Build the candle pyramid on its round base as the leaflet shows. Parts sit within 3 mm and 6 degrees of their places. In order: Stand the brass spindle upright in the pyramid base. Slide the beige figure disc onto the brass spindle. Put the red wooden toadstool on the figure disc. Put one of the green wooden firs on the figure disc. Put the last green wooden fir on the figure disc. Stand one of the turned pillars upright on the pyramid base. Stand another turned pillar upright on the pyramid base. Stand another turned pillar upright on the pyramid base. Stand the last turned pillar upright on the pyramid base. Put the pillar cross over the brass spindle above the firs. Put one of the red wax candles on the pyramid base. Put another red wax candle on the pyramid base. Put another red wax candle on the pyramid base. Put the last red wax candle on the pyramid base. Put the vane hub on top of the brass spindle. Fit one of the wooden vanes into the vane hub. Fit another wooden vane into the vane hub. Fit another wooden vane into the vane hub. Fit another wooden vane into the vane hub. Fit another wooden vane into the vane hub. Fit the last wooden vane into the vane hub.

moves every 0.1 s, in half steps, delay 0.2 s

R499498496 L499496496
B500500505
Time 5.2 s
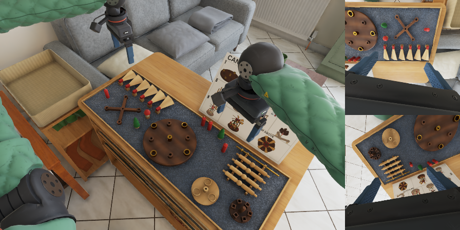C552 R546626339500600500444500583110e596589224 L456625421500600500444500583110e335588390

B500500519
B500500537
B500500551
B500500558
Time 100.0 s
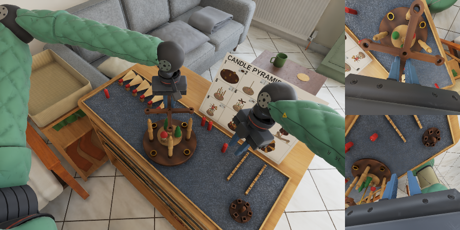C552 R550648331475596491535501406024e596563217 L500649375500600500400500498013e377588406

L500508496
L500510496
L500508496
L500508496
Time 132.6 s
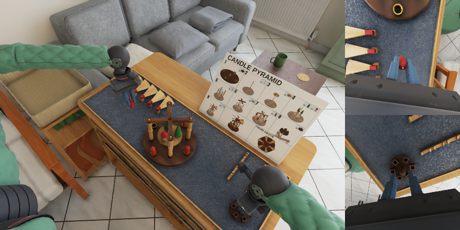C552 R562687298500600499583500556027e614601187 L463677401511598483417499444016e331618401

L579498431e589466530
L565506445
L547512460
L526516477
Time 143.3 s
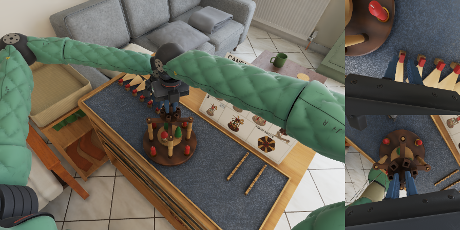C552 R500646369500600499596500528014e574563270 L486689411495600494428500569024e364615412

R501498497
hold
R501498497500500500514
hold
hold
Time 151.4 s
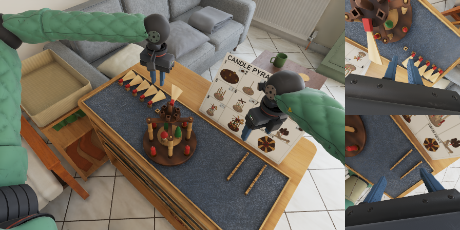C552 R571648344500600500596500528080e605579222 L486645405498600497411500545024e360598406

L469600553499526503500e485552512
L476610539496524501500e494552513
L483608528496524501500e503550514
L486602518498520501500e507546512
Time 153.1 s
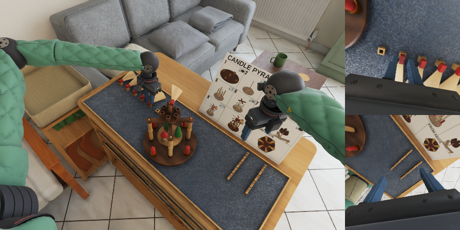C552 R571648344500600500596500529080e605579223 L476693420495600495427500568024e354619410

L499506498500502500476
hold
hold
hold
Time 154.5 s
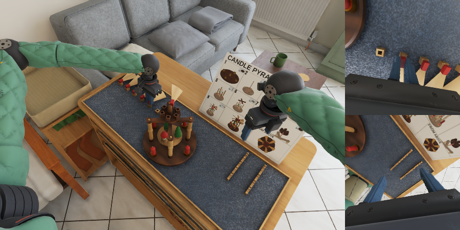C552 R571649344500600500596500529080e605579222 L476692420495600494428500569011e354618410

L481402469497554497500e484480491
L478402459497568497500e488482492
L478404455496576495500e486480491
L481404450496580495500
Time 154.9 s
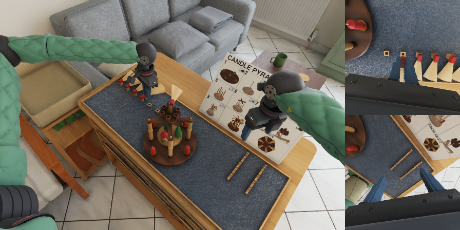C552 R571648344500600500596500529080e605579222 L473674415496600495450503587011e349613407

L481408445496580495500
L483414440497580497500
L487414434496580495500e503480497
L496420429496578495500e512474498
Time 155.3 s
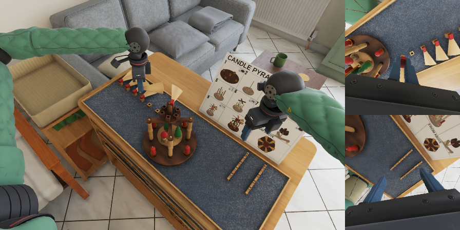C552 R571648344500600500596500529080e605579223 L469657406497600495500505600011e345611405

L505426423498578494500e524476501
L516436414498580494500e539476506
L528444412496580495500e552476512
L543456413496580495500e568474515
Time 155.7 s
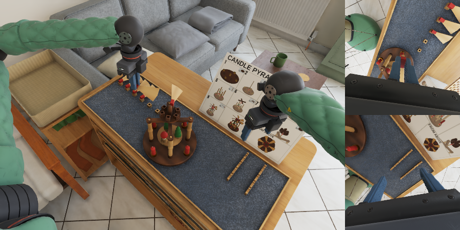C552 R571649344500600500596500529080e605579223 L468640392497600495556506582011e346606404

L556468416498578494500e581474516
L570478426498578494500e595480519
L579486438498576494500e606488519
L581502449498568494500e605496517
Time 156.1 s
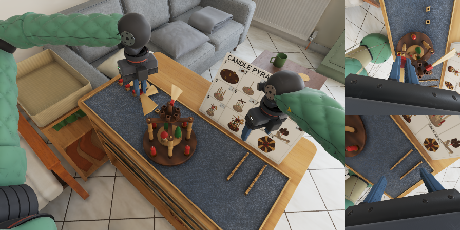C552 R571649344500600500596500529080e605579223 L477631373498600494593504536011e358599406

L574516463498554494500
L555530477499538496500
L532540488499520498500
L513536495499508498500
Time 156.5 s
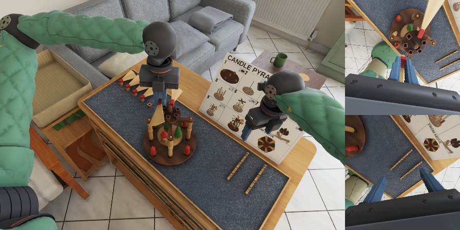C552 R571649344500600500596500529080e605579223 L496632362498600494598501482011e382598410

L501524497
L497512499
hold
hold
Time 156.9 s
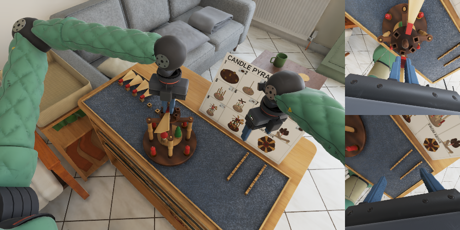C552 R571648344500600500596500529080e605579222 L498639361498600493597500476011e384602412

hold
L499500498502500499500
L499504498
L498508501502500499500e504502500
L498508501
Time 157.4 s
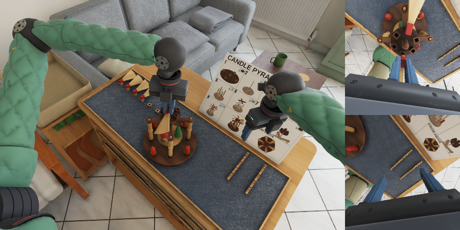C552 R571648344500600500596500529080e605579223 L499640361499600494597500477011e384602412

L499508498
L499508496
L499508496502500499500
L499508496504500499500
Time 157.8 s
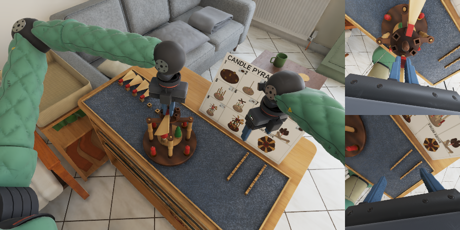C552 R571648344500600500596500529080e605579223 L499642362499600495597500477011e383602412

L499508496504500499500
L499508496506500498500
L499508496506500500500
L499508496504500500500
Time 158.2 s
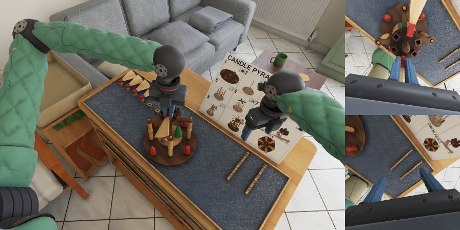C552 R571648344500600500596500529080e605579223 L498644361499600496597500477011e383602412

L499506496504500499500
hold
L499498498500500500500
hold
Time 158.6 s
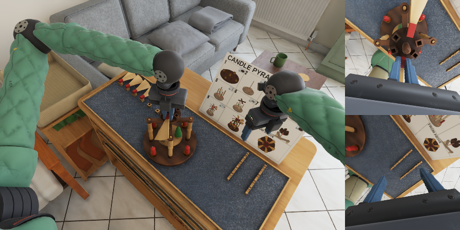C552 R571649344500600500596500529080e605579223 L498646361500600500597500477011e384603412

hold
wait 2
L497498497
hold
hold
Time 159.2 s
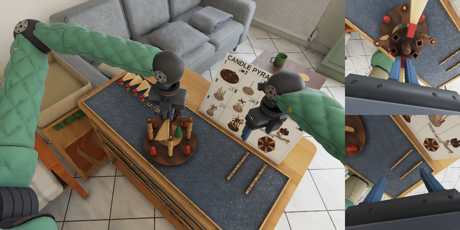C552 R571648344500600500596500529080e605579223 L498646361500600500597500477011e384603412

L499498498500500500513
hold
hold
hold
hold
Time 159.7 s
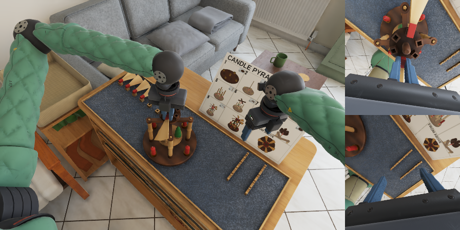C552 R571648344500600500596500529080e605579223 L498647361500600500597500477024e384603412

L499488498
L499476498
L497458499
L497440499e504480494
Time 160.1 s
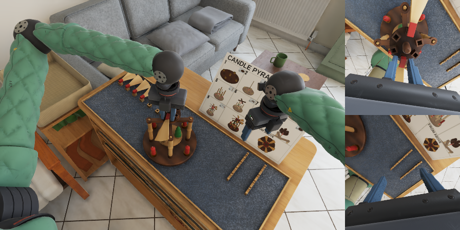C552 R571649344500600500596500529080e605579223 L498645361500600500597500477024e384602412

L496438506e499476492
L491450514
L481472535
L472498556
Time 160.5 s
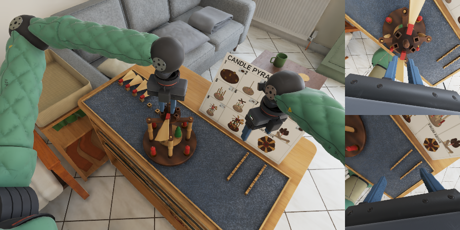C552 R571648344500600500596500529080e605579223 L498634362500600500597500477024e382597410

L464524574500492500500e449538507
L458542587500480500500e439542504
L461548582500460500500e445538502
L466544567501438502500e457528499
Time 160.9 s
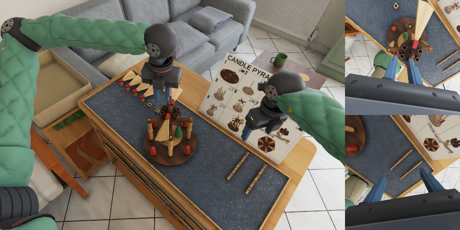C552 R571649344500600500596500529080e605579223 L491636376500600500598500481024e370603410

L472540556501426502500e470522499
L475538552501420502500e474522499
L474540551499418503500e476520499
L474540551499418503500e478518498
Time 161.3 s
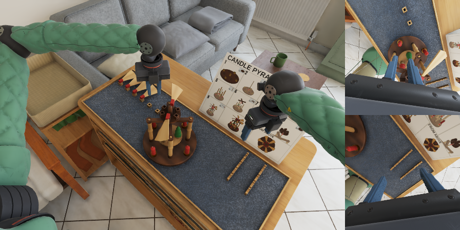C552 R571648344500600500596500528080e605579223 L484646391499600499596501527024e360608410

L474540551501418504500e480518499
L477538547501420504500e485516499
L477540547501420504500e489518500
L477542547501422504500e487520501
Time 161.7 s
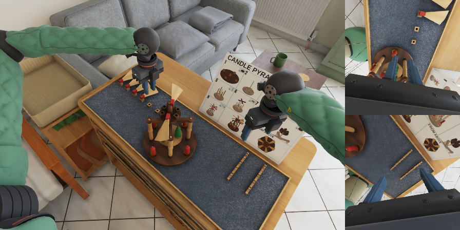C552 R571648344500600500596500529080e605579223 L479654401498600498568503573024e355611409

L477542547501422504500e487518501
L476542548501420504500e489516500
L476544548501418504500e494516500
L478544543502420506500e496514501
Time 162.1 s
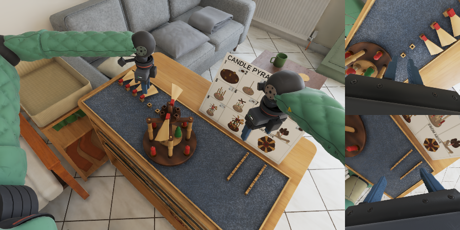C552 R571648344500600500596500529080e605579223 L474665413497600497507504600024e349616408

L479546545502422506500
L479550545502424506500
L479554540501436504500
L482556532503456503500
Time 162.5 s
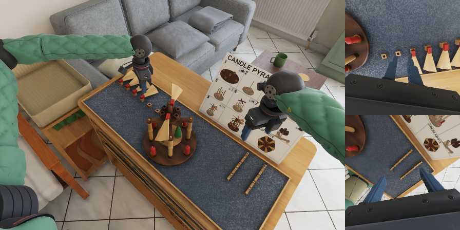C552 R571648344500600500596500529080e605579222 L469675422495600495456502590024e346618407

L490548519503478501500e508514505
L496532506
L500512500
L501502497500500500500
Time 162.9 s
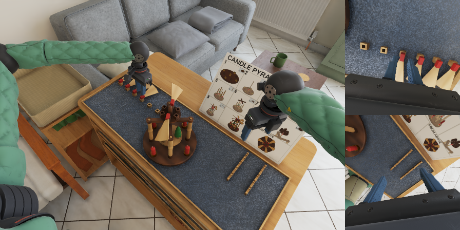C552 R571648344500600500596500529080e605579222 L466688430495600494428500569024e345623408

hold
hold
hold
hold
hold
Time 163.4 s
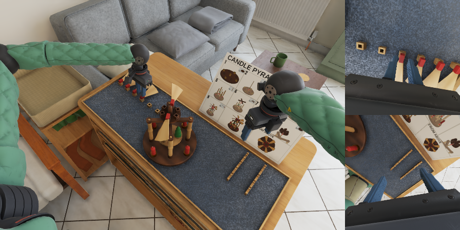C552 R571648344500600500596500529080e605579222 L466689430495600494428500569024e345623408

hold
L501508497
L504522499
L502528499
L499524498
L499514496
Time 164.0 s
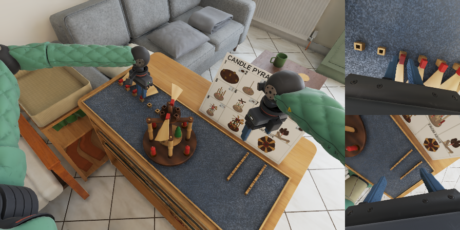C552 R571648344500600500596500529080e605579222 L466694430495600494428500569024e345624408

L501504497502500499476
L501498497
hold
hold
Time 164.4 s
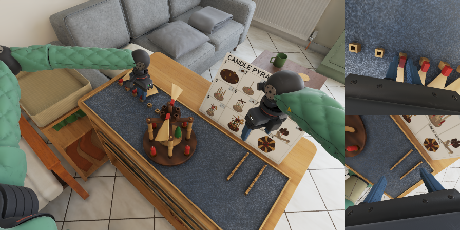C552 R571648344500600500596500529080e605579222 L466696430495600495428500569011e345625408

hold
L499484498
L499470496
L499450492e509482501
L497430486500506500500e508474499
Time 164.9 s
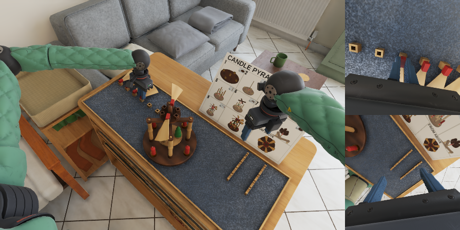C552 R571649344500600500596500529080e605579222 L466694430495600495428500569011e345625408

L492408473500518500500
L489402459499530498500
L489398449499540496500
L490396442499546496500e497472493
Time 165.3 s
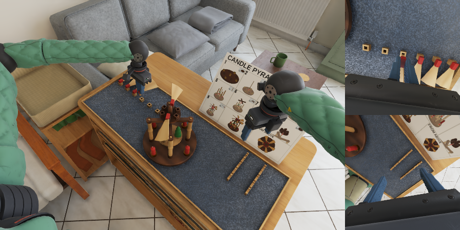C552 R571648344500600500596500529080e605579222 L465679426495600495434500575011e342620406

L495402436499546498500e502468495
L498404428499548498500e507472497
L504408421499550498500e515474501
L511414417499548498500e522468502
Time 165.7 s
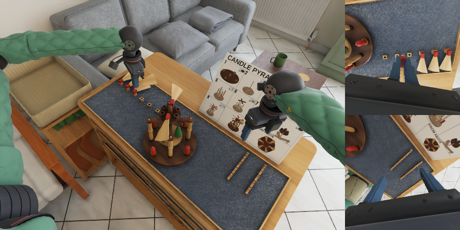C552 R571648344500600500596500529080e605579222 L463658414497600497463502593011e340614404

L522422412499548498500e532462505
L531432407499548498500e546462508
L542442404499550498500e558462512
L555452408499548498500e574462514
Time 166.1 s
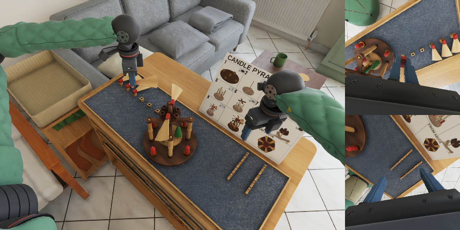C552 R571648344500600500596500529080e605579223 L465642398497600498494502600011e343608404

L569462411499548498500e590462517
L579470416499548496500e603466516
L590480427500548496500e611470515
L595490440501546497500e616476513
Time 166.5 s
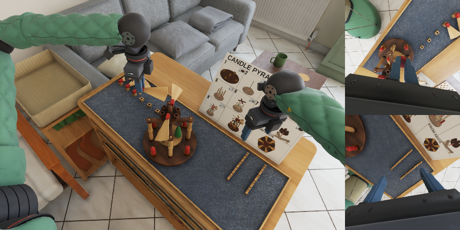C552 R571648344500600500596500529080e605579223 L479631377498600499535502594011e362597407

L592504456501540497500e611488511
L584516468501532497500e598500509
L560530479499522498500e573514511
L535540491499510498500e545522511
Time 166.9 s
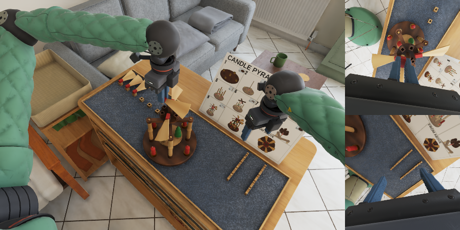C552 R571649344500600500596500529080e605579223 L499631365499600500563501578011e385592408

L514536497e523522508
L501524497
L497510499
hold
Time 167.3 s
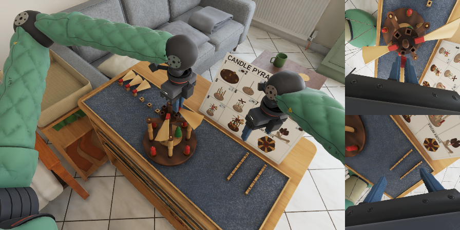C552 R571649344500600500596500529080e605579223 L506639363500600499569501573011e390595410

hold
L499498498
hold
L497498499
hold
L497498499
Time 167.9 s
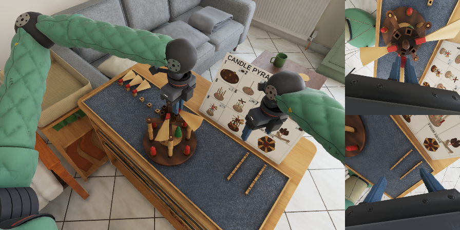C552 R571649344500600500596500529080e605579223 L506640363500600499568501573011e390596410

hold
hold
L499500498500502500500
L499506498
L499508498
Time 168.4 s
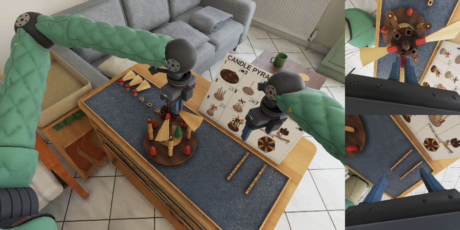C552 R571648344500600500596500529080e605579223 L506640364500600499569501573011e389596410

L497510499
L497508499
L499508498
L499508498
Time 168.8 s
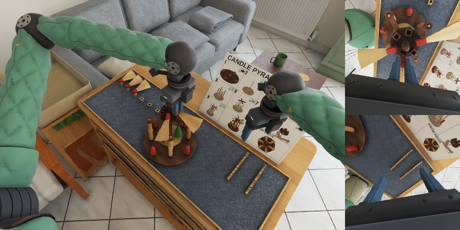C552 R571649344500600500596500529080e605579223 L506642364500600499569501572011e390597410

L499510496
L497508497
L497508497502500499500
L497508497
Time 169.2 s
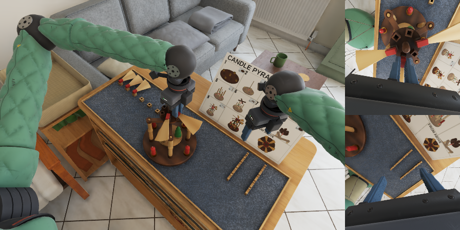C552 R571649344500600500596500529080e605579223 L506645363500600499569501572011e390598411

L499506496
L499500498
hold
hold
